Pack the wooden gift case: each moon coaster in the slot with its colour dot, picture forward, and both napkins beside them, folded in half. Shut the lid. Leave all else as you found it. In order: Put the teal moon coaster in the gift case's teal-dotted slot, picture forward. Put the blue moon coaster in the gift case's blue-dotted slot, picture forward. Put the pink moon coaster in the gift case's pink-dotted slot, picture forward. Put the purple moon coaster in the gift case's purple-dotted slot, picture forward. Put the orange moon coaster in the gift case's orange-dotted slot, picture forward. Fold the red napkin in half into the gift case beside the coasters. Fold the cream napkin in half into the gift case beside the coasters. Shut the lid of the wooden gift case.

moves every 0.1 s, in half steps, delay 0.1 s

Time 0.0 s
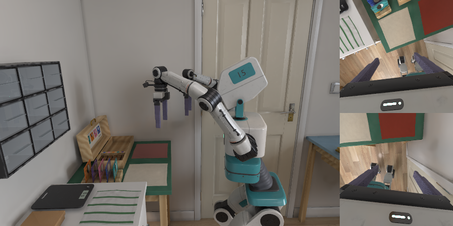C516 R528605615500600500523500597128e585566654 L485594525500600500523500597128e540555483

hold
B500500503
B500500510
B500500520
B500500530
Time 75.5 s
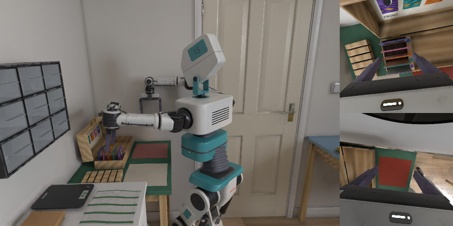C516 R460621650500600500600500497128e535556642 L398645574480598500505501600118e426578500

R494556495 L574484531488554492500
R494562495500498500500 L581502535489560490500
R494564495500498500460 L584508534491560491500
R494564495499498502460 L584514534491562491500
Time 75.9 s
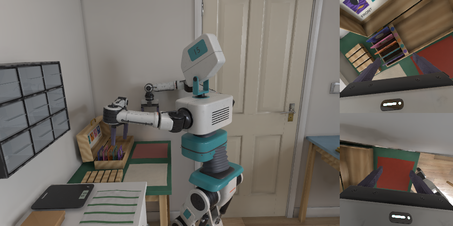C516 R459633649500600500600500498088e534561644 L414641580485599500544507590118e426574504

R494562495499498502460 L583518535491562491500e499494538
R496560495500498500468 L583518535494562490500
R496558494 L583518535496562491500
R497552496 L584522534497560489500
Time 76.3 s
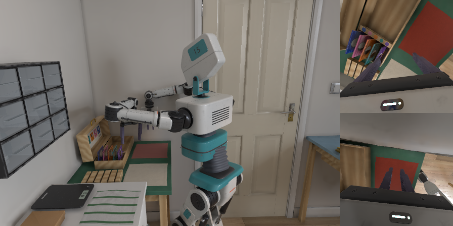C516 R458647648500600500600500500028e532567645 L432645588491600500580507559118e425573513

R498546499 L583522535497560489500
R498542499 L581524535497560492500
R498538499 L578530533499558493500
R500534500 L558546523499544493500e505518538
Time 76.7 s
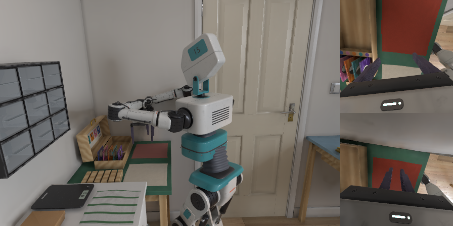C516 R457657648500600500600500500028e531573646 L450650595497600500598503517118e426576524

R500528500e496508498 L536558514500526496500e502522526
R500520500 L515550505501510498500e501520512
R498510499 L504536502501502498500
R500504500 L499518502
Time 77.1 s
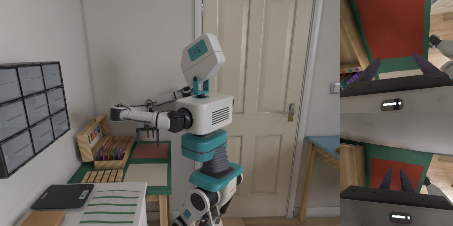C516 R457662648500600500600500500028e530576645 L457661598500600499600500500118e427580530

hold
R500500500
hold
hold
hold
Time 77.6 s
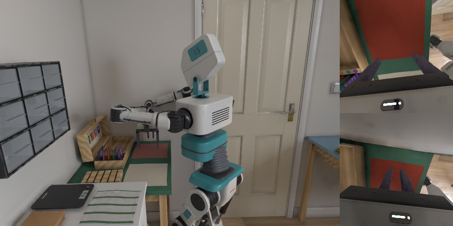C516 R457663648500600500600500500028e530576645 L457662598501600500600499500118e427582530

hold
hold
R501508498 L501506498500500500460
R503514499 L502514496500502500460
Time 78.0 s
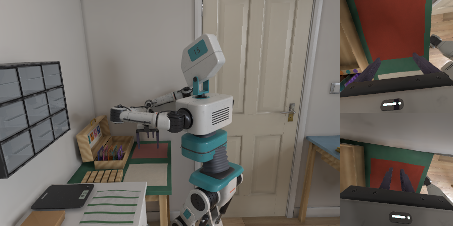C516 R457663648500600500600500500028e530576645 L457662598501600500600499500118e427582530

R504518497 L504518497500502500460
R504516497 L503518499
R504516497 L501518498502500501460
R503516499500502500500 L501516498502500501460
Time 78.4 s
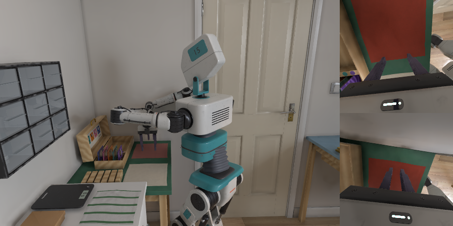C516 R458666647500600500600500500028e530578646 L458666597500600500600500499077e427583530

R503518499 L502516496500500500460
R503518499 L504518497500502500460
R502516496 L503518499
R502516496 L501516498500500500468
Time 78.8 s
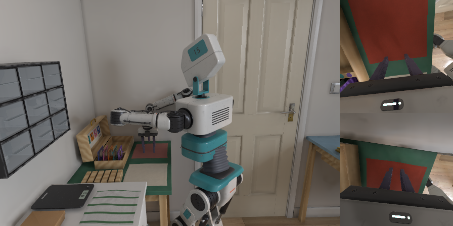C516 R459670647500600500600500499028e530579646 L458670597500600500600500498048e427585530

R503518499 L501516498
R503518499 L501518498
R501516498499502502500 L501518498
R501516498 L501518498
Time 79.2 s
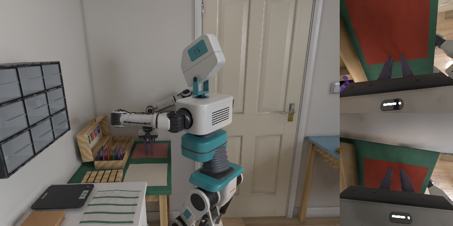C516 R459674646500600500600500499028e530581646 L458674596500600500600500499027e427587530

R500516500500500500500 L502516501
R500516500 L499514502
R500514500 L500512500
R500510500 L500510500
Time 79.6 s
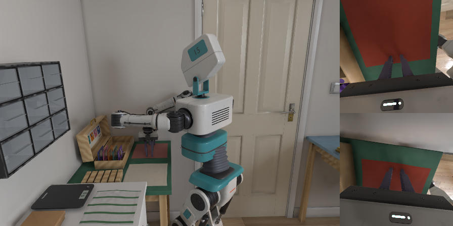C516 R459677646500600500600500498028e530583646 L458677596500600500600500499027e427589531

L500506500
L500506500500502500500
hold
hold
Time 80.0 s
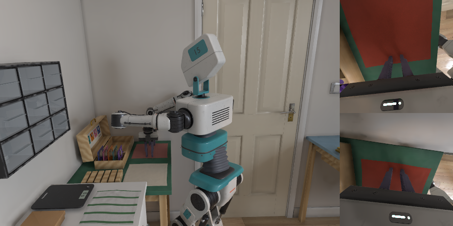C516 R459677646500600500600500498028e529584646 L458677596500600500600500498027e427590531

R500508500500500500490 L500506500500500500490
R500508500500500500490 L500506500500500500490
R500508500500500500490 L500506500500500500490
hold
L500506500500500500490
R499508502500500500494 L498506499
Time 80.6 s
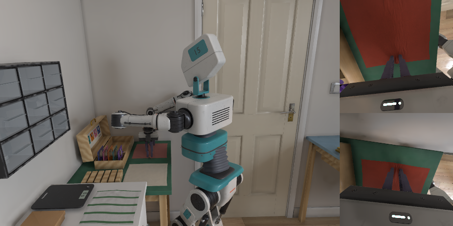C516 R459677646500600500600500498018e529584646 L459677596500600500600500498015e427590531

L498506499500500500497
hold
hold
hold
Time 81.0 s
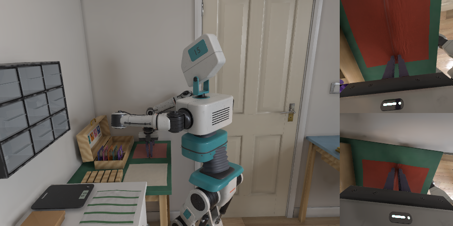C516 R459677646500600500600500498013e529584646 L458677596500600501600500498013e427590531

hold
hold
hold
R499502502 L499502502
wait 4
R500502500500500500494 L500502500500500500494
R500502500500500500494 L500500500500500500494
R499500502500500500494 L500500500500500500494
hold
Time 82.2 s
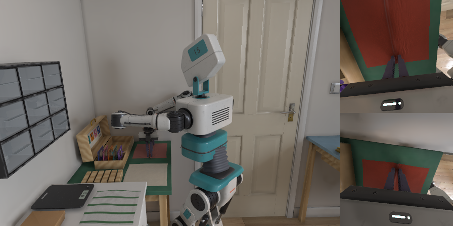C516 R459677646500600500600500498013e530584646 L459677596500600500600500498012e427590531

hold
R500500500500500500495 L498500499500500500495
hold
hold
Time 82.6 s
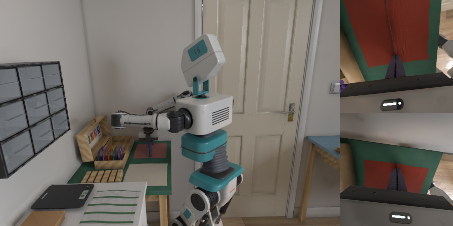C516 R459677646500600500600500498002e530584646 L458677596500600500600500498002e427589531

hold
hold
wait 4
R500482500 L500482500
R500460500 L500460500
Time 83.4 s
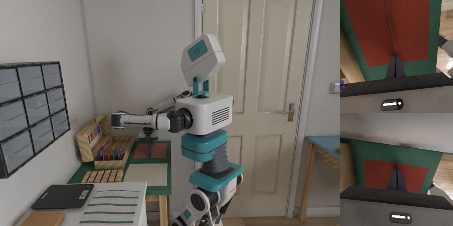C516 R459677646500600500600500498002e530584646 L458677596500600500600500498002e427589531

R500446500 L500446500
R500442500 L498442499
R500436500500502500500 L496436498500502500500
R501432498500504500500 L494432499500504500500
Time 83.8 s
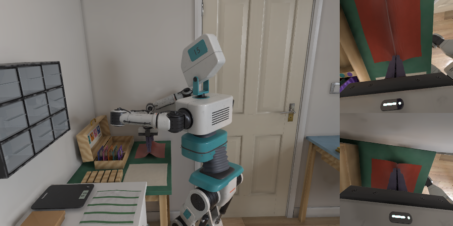C516 R459667647500600500600500498002e531578647 L458667596500600501600500498002e427585529

R503430499501506498500 L491430500501506498500e501464489
R502426501501508498500 L489428499501506498500
R500424500503508499500 L487424500503508499500
R503424499503510499500 L487424500502510501500
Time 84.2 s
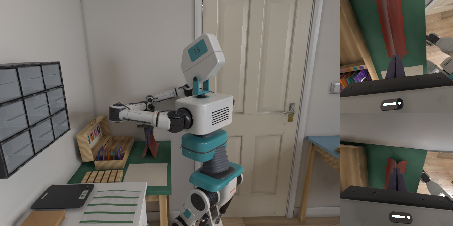C516 R459651646500600501600500494002e533569647 L456651596500600502600500494002e426577526

R503424499503510499500 L486424502502510501500
R502428501503510499500 L486428502500510500500
R501442498503508499500 L487442500500508500500
R501458498 L491460500502506501500e505480496
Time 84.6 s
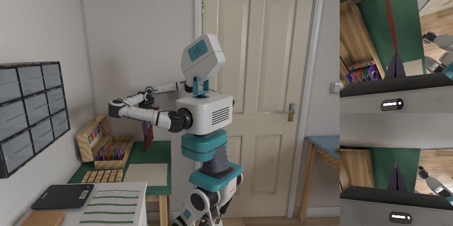C516 R460635646501600503599500486002e534561645 L453635596500600503599500487002e427572524

R500480500500502500500e502486492 L496478500e503486495
Le501496498
hold
hold
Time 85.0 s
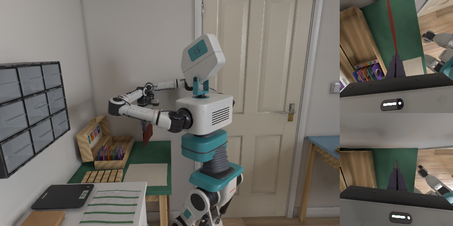C516 R460629646501600503599500484002e534558643 L452629596500600504599500484002e428569523

R502500501
hold
B500500501
B500500508
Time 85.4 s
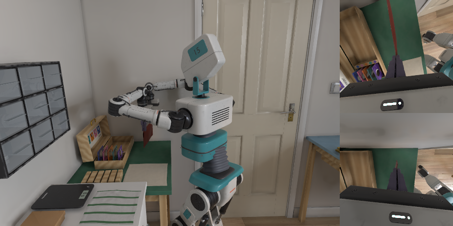C516 R460629646501600503599500484002e535558643 L452629596500600504599500484002e427569523

B500500521
R498500499 B500500537
R497500496 L497500496 B500500551
R497500496 B500500561
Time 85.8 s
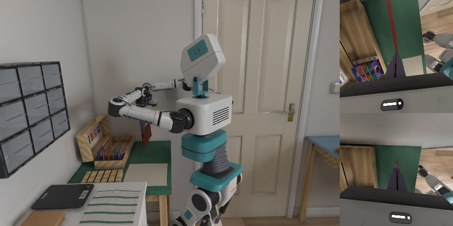C516 R454629640500600503600500490002e529558642 L449629590500600504600501490002e429569516

B500500568
L501500498 B500500571
R500500500 B500500571
B500500566
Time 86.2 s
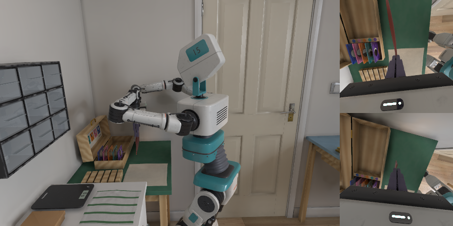C516 R437629618500600503599500510002e509558634 L442629568499600504599500510002e437569491

B500500558
B500500548
L501500503 B500500535
R501500503 B500500519
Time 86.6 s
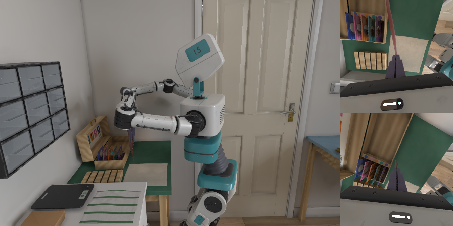C516 R425629596499600503596500528002e494558625 L439629548499600504596500528002e449569471

hold
R500500504 L501500503
L499500502
hold
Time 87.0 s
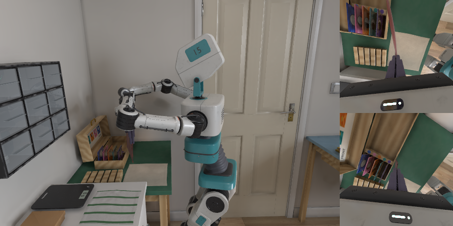C516 R424629592499600503595500531002e491558623 L439629544498600504595500531002e451569468

hold
hold
hold
hold
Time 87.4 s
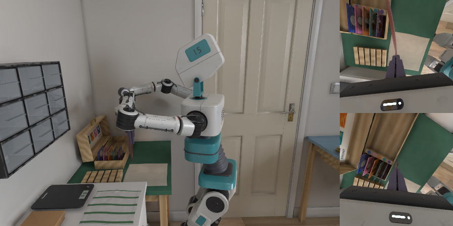C516 R424629592499600503595500531002e491558623 L439629544498600504595500531002e451569468

hold
R502500526500504500500 L494500524500504500500
R504500554502510501500 L488500550500510500500
R506500581502514501500 L483500577500514500500
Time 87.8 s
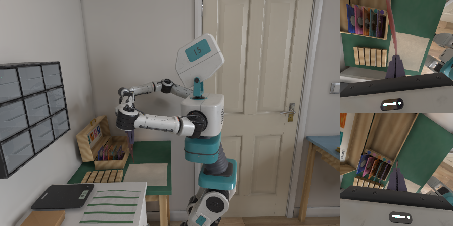C516 R424629594499600503595500530002e492558625 L439629546499600504595500530002e450569470

R507500596503516499500 L480500593502516501500
R508498603503518499500 L477500598502518501500
R510500604504520500500 L476500600502518501500e497498597
R509500606506518501500 L473500601503518504500e505498601
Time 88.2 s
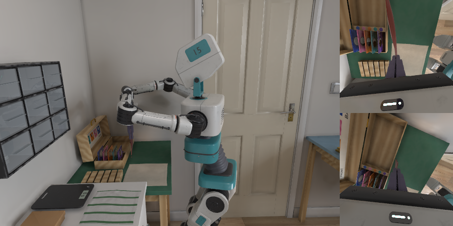C516 R425629613500600505598500518002e496558636 L435629564500600504598500518002e447569488

R502500602505518503500 L470500599502518505500e513500598
R482500592502516510500 L454502591501516512500
R461502581503512517500 L435502579502514519500
R436502559502508526500 L419502558502508530500
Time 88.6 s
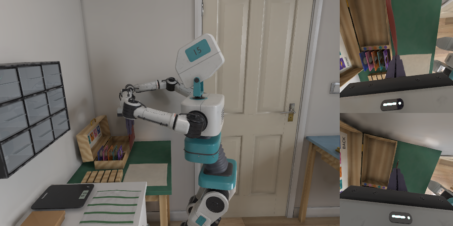C516 R425629635497600508600503505002e501558645 L428629585497600504600502505002e450569511

R417500541502504532500 L408500540503504538500
R408500527500500536500e492514498 L401498526502502539500e512496529
R402500520502498537500 L400500521501500541500e511498523
R401500517502498537500 L399498518501498541500e510504521
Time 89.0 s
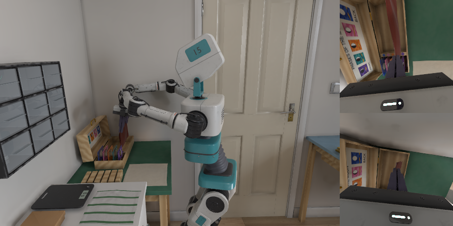C516 R409630646476597508597524501002e500562646 L409630595475597505597525501002e454570522

R402498515501498538500 L400498516501498541500e509510522
R409498516500498536500 L407498515501500538500e509514522
R418502515500498531500 L418502515501500534500e509520522
R444512509500500522500 L442512509501500525500e505516516
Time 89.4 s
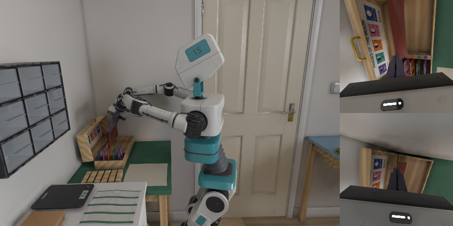C516 R389630650452587508588548503002e496568643 L389630599448585506586552502002e456572528

R471520503501500512500 L469518504502500514500e498518504
R488514501 L488514501e496510498
R496506500501500503500
L498498499499500502500
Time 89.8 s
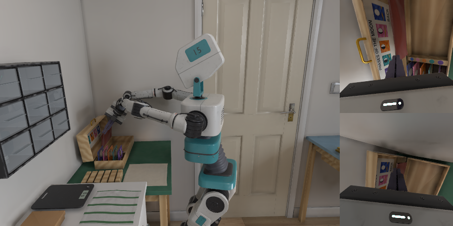C516 R381633651443582508582557503002e494574642 L381633601439579506579561503002e457576530

hold
hold
hold
hold
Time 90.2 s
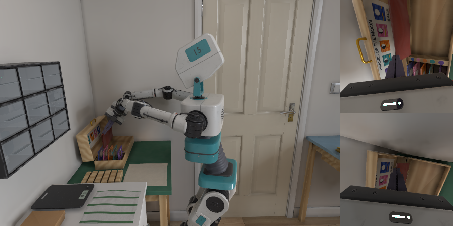C516 R380633651443581508582557503002e494573642 L381633601438578506579562503002e457575530

L500500500
hold
hold
hold
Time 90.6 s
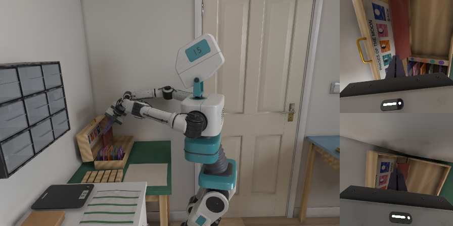C516 R380633651443581508582557503002e494573642 L381633601438578506579562503002e457575530

hold
hold
hold
hold
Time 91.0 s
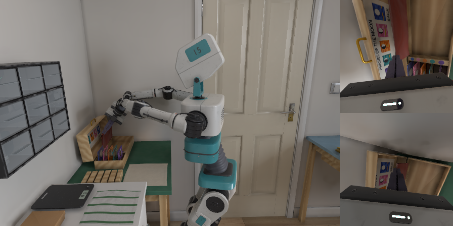C516 R380633651443582508582557503002e494573642 L381633601438578506579562503002e457575530

hold
hold
R502520501 L500520500
R504540502 L501540503
